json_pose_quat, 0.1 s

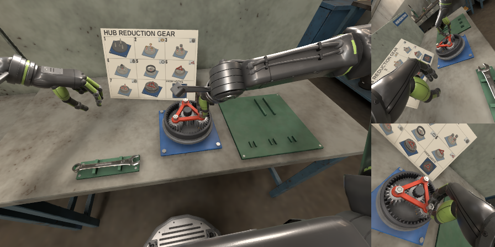R 449 -128 108, -1 0 -100, 100 -5 -1, 9, tips 13 34 124, 23 60 125, 7 57 125, -11 43 56, -22 42 51. L 478 222 171, 6 -17 -98, -34 93 -18, 26, tips 15 -27 124, 23 -67 126, 6 -67 125, -10 -40 66, -21 -39 59. Base. Head -9 50. Camera 97 -12 485, 63 -10 -77, -16 -99 0
{"right": {"position": [0.449, -0.128, 0.108], "rotation": [0.001, -0.726, -0.688, 0.004], "gripper": 0.009, "thumb": [0.013, 0.034, 0.124], "index": [0.023, 0.060, 0.125], "middle": [0.007, 0.057, 0.125], "ring": [-0.011, 0.043, 0.056], "little": [-0.022, 0.042, 0.051]}, "left": {"position": [0.478, 0.222, 0.171], "rotation": [0.014, -0.172, 0.981, -0.087], "gripper": 0.026, "thumb": [0.015, -0.027, 0.124], "index": [0.023, -0.067, 0.126], "middle": [0.006, -0.067, 0.125], "ring": [-0.010, -0.040, 0.066], "little": [-0.021, -0.039, 0.059]}, "base": [0.000, 0.000, 0.000], "head": [-0.157, 0.874]}

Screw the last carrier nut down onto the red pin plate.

{"right": {"position": [0.450, -0.127, 0.108], "rotation": [-0.001, -0.867, -0.499, 0.008], "gripper": 0.000, "thumb": [0.018, 0.045, 0.121], "index": [0.022, 0.055, 0.123], "middle": [0.006, 0.055, 0.124], "ring": [-0.010, 0.043, 0.056], "little": [-0.021, 0.042, 0.051]}, "left": {"position": [0.478, 0.223, 0.170], "middle": [0.006, -0.068, 0.125], "ring": [-0.010, -0.040, 0.065]}}
